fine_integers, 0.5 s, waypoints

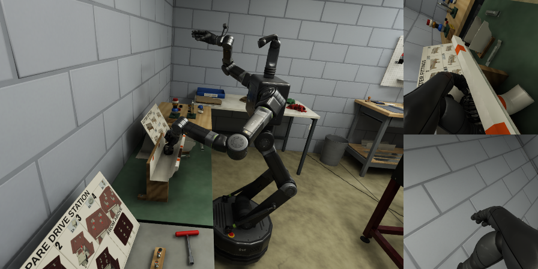R 452 -294 776, 94 30 -15, 34 -87 35, 96, tips 15 -12 123, 21 106 124, 4 106 125, -13 107 122, -28 104 102. L 533 202 177, 42 2 -91, 0 100 2, 69, tips 15 -5 125, 24 -88 125, 7 -88 125, -10 -41 62, -21 -39 57. Base. Camera 372 1330 772, -1 -92 -40, -100 -2 9
45204,-29399,77609,22282,7776,20212,9600,1494,-1203,12306,2111,10564,12424,394,10632,12533,-1255,10668,12163,-2815,10435,10223,53255,20158,17657,7,27130,258,6877,1523,-456,12453,2364,-8822,12536,662,-8843,12545,-983,-4084,6220,-2124,-3932,5679,0,0,0

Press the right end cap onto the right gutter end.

45201,-29389,77611,22289,7779,20202,9600,1492,-1200,12307,2112,10562,12425,393,10631,12533,-1256,10666,12164,-2816,10434,10224,51982,20425,23133,-9,27097,218,5691,1523,-1265,12453,2363,-7984,12536,662,-7998,12545,-981,-3981,6652,-2063,-3945,6011,-26,0,4
